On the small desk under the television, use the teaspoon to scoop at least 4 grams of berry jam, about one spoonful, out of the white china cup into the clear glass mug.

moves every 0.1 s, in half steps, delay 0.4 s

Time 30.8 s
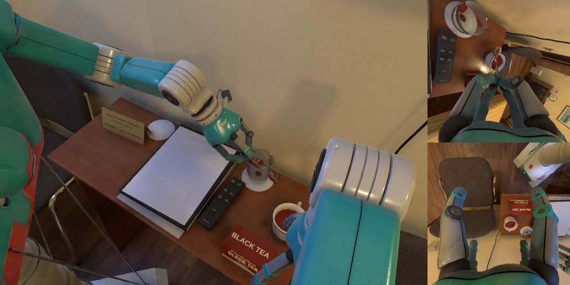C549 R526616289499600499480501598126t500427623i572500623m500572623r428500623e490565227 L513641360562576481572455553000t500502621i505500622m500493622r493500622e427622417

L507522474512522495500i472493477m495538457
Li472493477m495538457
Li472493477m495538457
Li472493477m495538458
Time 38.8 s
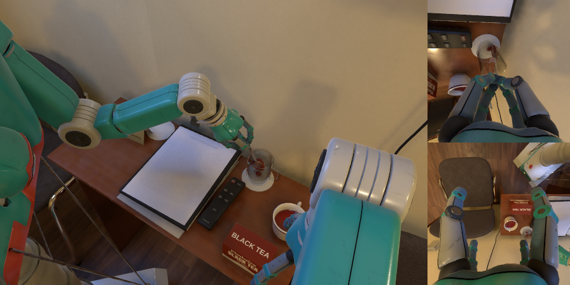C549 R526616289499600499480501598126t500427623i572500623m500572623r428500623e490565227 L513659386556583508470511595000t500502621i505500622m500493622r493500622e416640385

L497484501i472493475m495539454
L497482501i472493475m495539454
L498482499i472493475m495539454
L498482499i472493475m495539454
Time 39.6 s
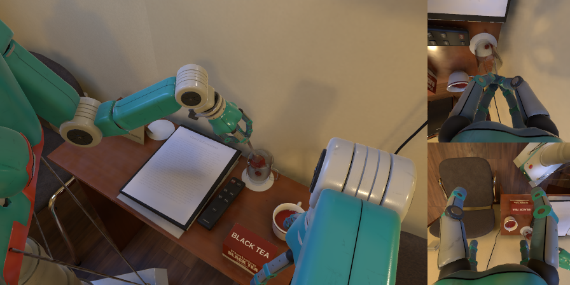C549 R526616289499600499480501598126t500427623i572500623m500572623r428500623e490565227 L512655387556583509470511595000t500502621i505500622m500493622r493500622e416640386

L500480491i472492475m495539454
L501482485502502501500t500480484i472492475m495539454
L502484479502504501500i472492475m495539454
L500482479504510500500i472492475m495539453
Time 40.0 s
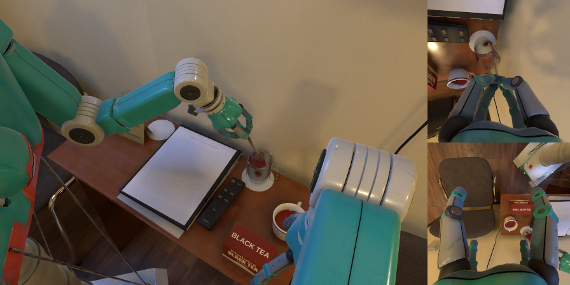C549 R526616289499600499480501598126t500427623i572500623m500572623r428500623e490565227 L512650387556583509470511595000t500502621i505500622m500493622r493500622e418639386

L497474485508520498500i472492475m495539453
L492468489514532494500i472492475m495539453e498500517
L486466493522544493500i472492475m495539453e493500530
L481468490527554492500i472492475m495539453e488500544
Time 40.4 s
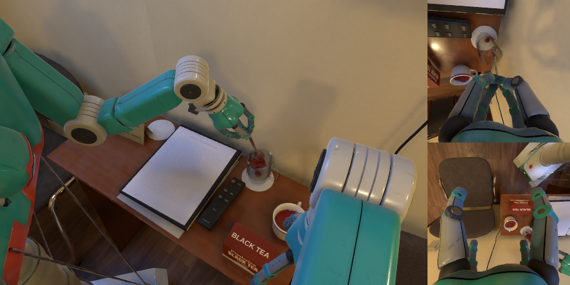C549 R526616289499600499480501598126t500427623i572500623m500572623r428500623e490565227 L513647384555583508472509596000t500502621i505500622m500493622r493500622e419638385

L480476483533560486500i472492475m494539453e480502551
L482488470534562482500i472492475m494539453e474504549
L485498451536562478500i472492475m494539453e473504542
L488506442535558476500i472492476m494539453e475504534
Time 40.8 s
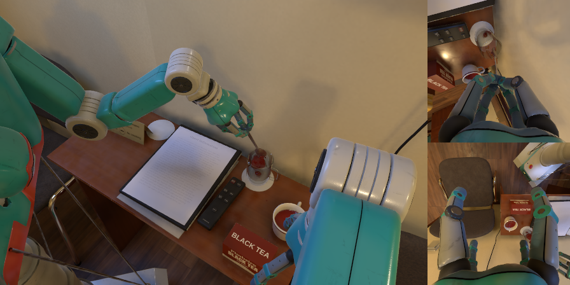C549 R526616289499600499480501598126t500427623i572500623m500572623r428500623e490565227 L511640381561579502505494600000t500502621i505500622m500493622r493500622e419638392

L490508438531552476500i472492476m494539453e479502527
L492510437529548475500i472492476m494539453e483500523
L494510438527544474500i472492476m494539453e488500519
L495514436527542474500i472492476m494539453
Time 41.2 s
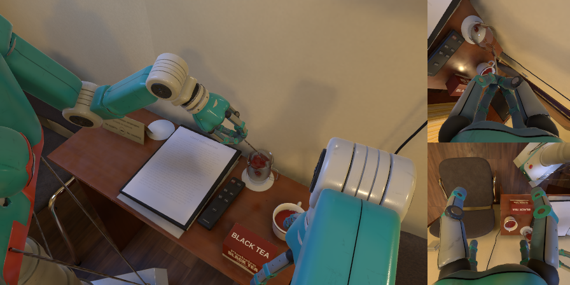C549 R526616289499600499480501598126t500427623i572500623m500572623r428500623e490565227 L508639373570571494541468586000t500502621i505500622m500493622r493500622e414638399

L498516436527542471500i473492476m494539453
L501518439526544468500i473492476m494539453
L500522441525548466500i473492476m494539453
L496526448524550463500i473492476m494539453
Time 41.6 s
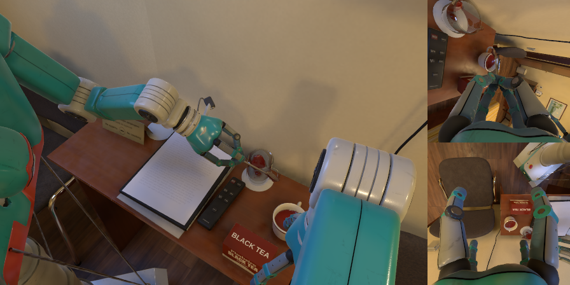C549 R526616289499600499480501598126t500427623i572500623m500572623r428500623e490565227 L508642359578560483558441557000t500502621i505500622m500493622r493500622e411639405

L484532458520550463500i473492476m494539453
L474534468514550469500i473492476m494539453
L467534476509546475500i473492476m494539453
L468530483505542478500i473492476m494539453
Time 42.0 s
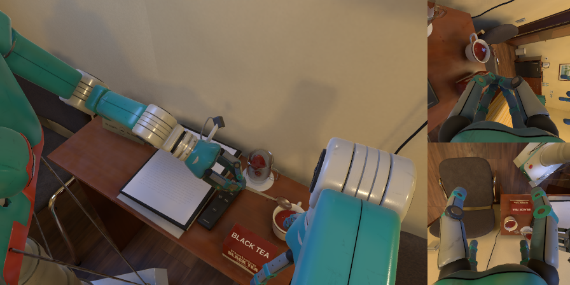C549 R526616289499600499480501598126t500427623i572500623m500572623r428500623e490565227 L508647345582546466554419522000t500502621i505500622m500493622r493500622e411637409

L469528486500538482500i473492476m494539453
L477522492499530486500i473491476m494539453
Li473491476m494539453
L496500498i473491476m494539453
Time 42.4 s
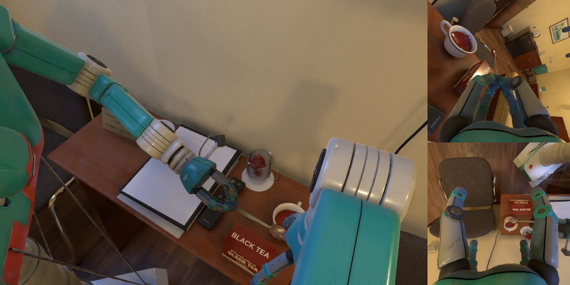C549 R526616289500600499480501598126t500427623i572500623m500572623r428500623e490565227 L503654338574533442538408496000t500502621i505500622m500493622r493500622e412631419

Li473491477m494539453
Li473491477m494539453
Li473491477m494539453
Li473491477m494539453
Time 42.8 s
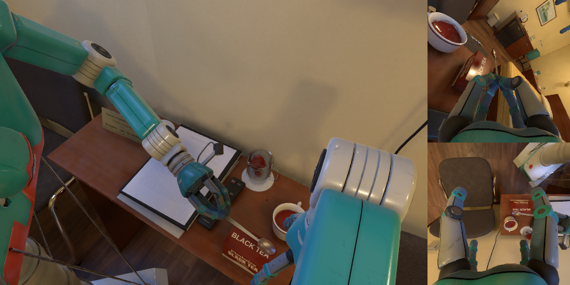C549 R526616289499600499480501598126t500427623i572500623m500572623r428500623e490565227 L499658336566527430529405490000t500502621i505500622m500493622r493500622e415626424

Li473491477m494539453
Li473491477m494539453
Li473491477m494539453
L498502499497500496500i473491477m494539453
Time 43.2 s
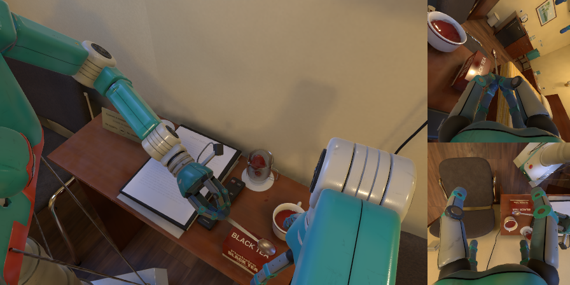C549 R526616289499600499480501598126t500427623i572500623m500572623r428500623e490565227 L499658336566527430529405491000t500502621i505500622m500493622r493500622e415626424

L499522497492500489500i473491477m494539453
L499540497488498485500i473491477m494539453
L498544499488498485500i473491477m494539453
L498540499491498486500i473491477m494539453
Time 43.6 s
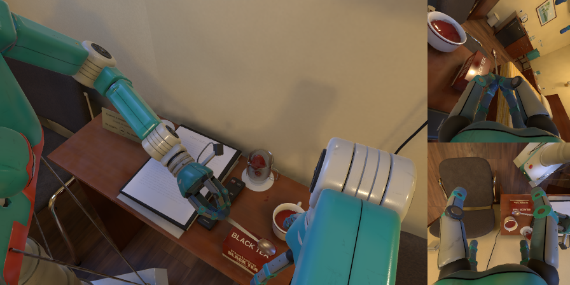C549 R526616289499600499480501598126t500427623i572500623m500572623r428500623e490565227 L499659336566526430529405491000t500502621i505500622m500493622r493500622e414627424

L500532500496498491500i473491477m494539453
L498524499497498496500i473491477m494539453
L498516499i473491477m494539453
L498510499i473491477m494539453
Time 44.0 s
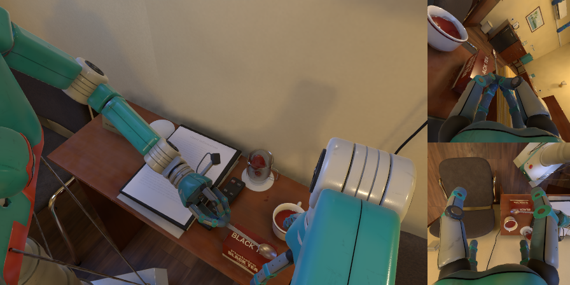C549 R526616289499600499480501598126t500427623i572500623m500572623r428500623e490565227 L499668335569513429518402499000t500502621i505500622m500493622r493500622e408635415

L500504500i473491477m494539453
Li473491477m494539453
Li473491477m494539453
Lt500481485i473491477m494539453
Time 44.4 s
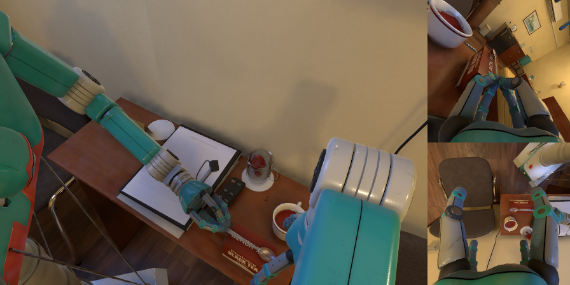C549 R526616289499600499480501598126t500427623i572500623m500572623r428500623e490565227 L499672335570511429517401500000t500502621i505500622m500493622r493500622e407637412

Lt500485489i477495482m496536462r532500472
Lt500495497i492497496m498514492r513500493
Lt500501500i501500500m500499500r499500500
Lt500502500i502500500m500498500r498500500
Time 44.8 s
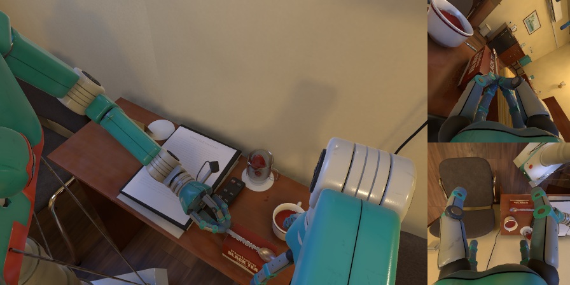C549 R526616289499600499480501598126t500427623i572500623m500572623r428500623e490565227 L499672335570511429516401500000t500502621i505500622m500493622r493500622e407637411

Lt500503499i504500499m500498499r497500499
Lt500504499i504500500m500497499r497500499
Lt500514501i512500501m500488500r489500500
Lt500518502i516500502m500483501r485500501
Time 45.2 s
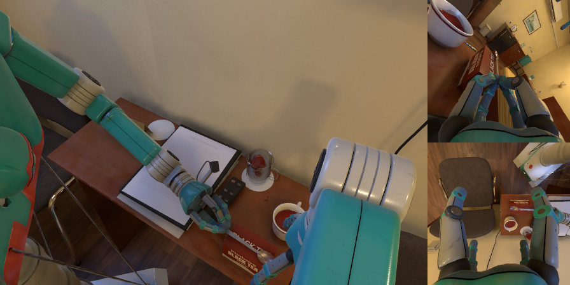C549 R526616289499600499480501598126t500427623i572500623m500572623r428500623e490565227 L499672335570511429517401500000t500504622i506500622m500491623r491500623e407637411

Lt500516502i514500501m500487501r488500501
hold
Li505500500r497500500
hold
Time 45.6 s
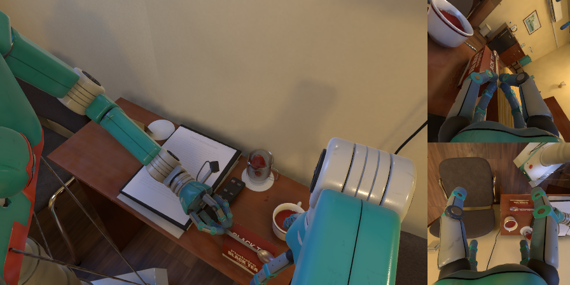C549 R526616289499600499480501598126t500427623i572500623m500572623r428500623e490565227 L499672335570512429517401500015t500513622i513500622m500485622r485500622e407637411

Lt500501500
hold
hold
L490496506499500497500
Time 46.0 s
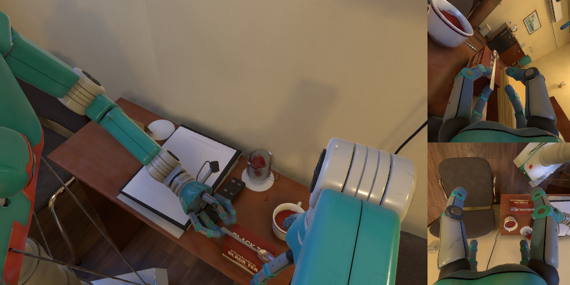C549 R526616289499600499480501598126t500427623i572500623m500572623r428500623e490565227 L499672335570512429517401500037t500525623i525500623m500474623r475500623e407637411

L483496511
L478494516
L475486516502500501500
L479472514506500506500
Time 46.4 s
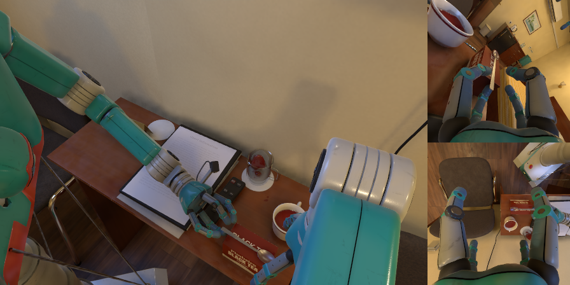C549 R526616289499600499480501598126t500427623i572500623m500572623r428500623e490565227 L499672335570511429516401500038t500526623i526500623m500474623r475500623e407637411

L484456509508500511500
L491438504509500516500
L500424500512500520500
L514416491518500525500e571432545
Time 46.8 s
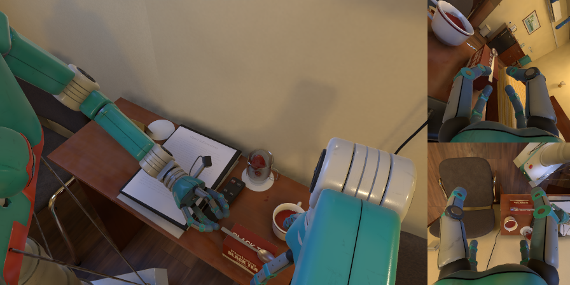C549 R526616289499600499480501598126t500427623i572500623m500572623r428500623e490565227 L494670339570513430517402498038t500526623i526500623m500474623r475500623e402636417

L522416484521500529500e591420533
L512448486515502519500
hold
L497496501502500501500
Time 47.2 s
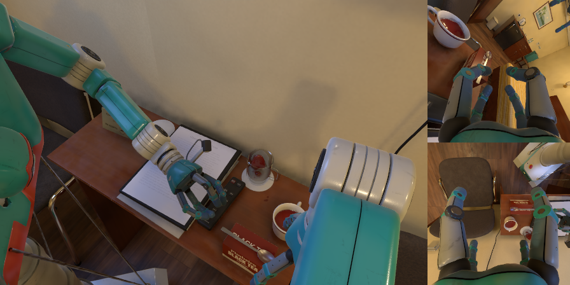C549 R526616289500600499480501598126t500427623i572500623m500572623r428500623e490565227 L495655339567530432532406490038t500526623i526500623m500474623r475500623e411625428

hold
hold
hold
hold
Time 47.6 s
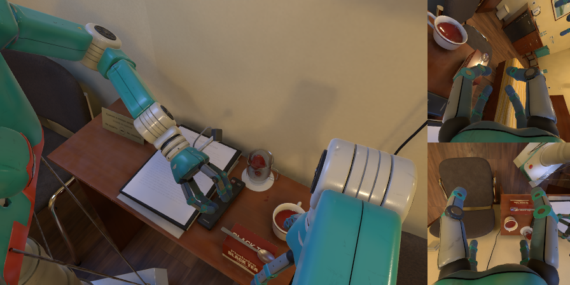C549 R526616289499600499480501598126t500427623i572500623m500572623r428500623e490565227 L496649337564540434540410484038t500526623i526500623m500474623r475500623e419618430

L498498499
hold
hold
hold
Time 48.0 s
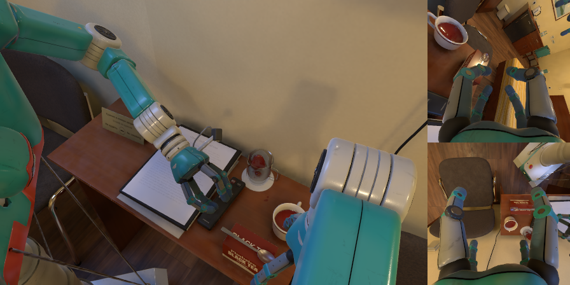C549 R526616289499600499480501598126t500427623i572500623m500572623r428500623e490565227 L496649338564540434540410483038t500526623i526500623m500474623r475500623e420618431

hold
hold
hold
hold
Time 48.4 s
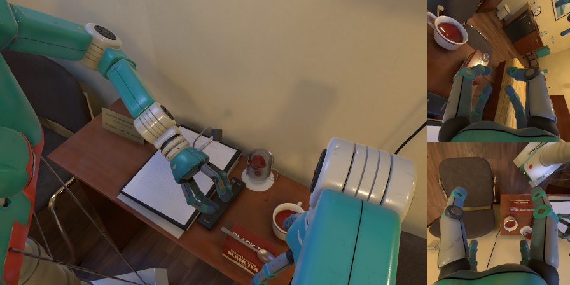C549 R526616289499600499480501598126t500427623i572500623m500572623r428500623e490565227 L496649337564540434540410483038t500526623i526500623m500474623r475500623e420618430

hold
hold
hold
hold
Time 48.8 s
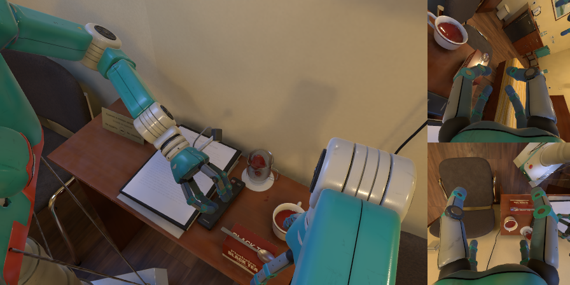C549 R526616289499600499480501598126t500427623i572500623m500572623r428500623e490565227 L496649337564540434540410483038t500526623i526500623m500474623r475500623e420618430

hold
hold
hold
hold
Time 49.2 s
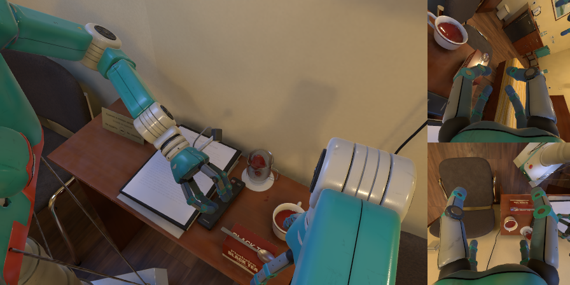C549 R526616289499600499480501598126t500427623i572500623m500572623r428500623e490565227 L496649337564540434540410483038t500526623i526500623m500474623r475500623e420618430

done
